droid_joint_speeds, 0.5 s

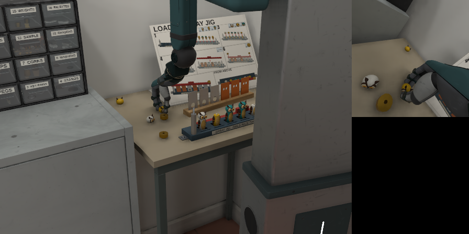R joints -20 91 88 -37 -2, 517 178 16, 1 -2 -100, 93 36 0, 21, tips 16 26 125, 24 62 126, 7 62 126. Torso joints 942. Base. Camera -693 450 551, 88 -23 -42, -27 -96 -2

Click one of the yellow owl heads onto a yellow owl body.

[0.00, 0.00, 0.00, 0.00, 0.00, 0.95, 0.000, 0.009, -0.003, -0.002, -0.003, -0.002, -0.002, -0.002, -0.002, 0.000, 0.000, 0.000, 0.000]
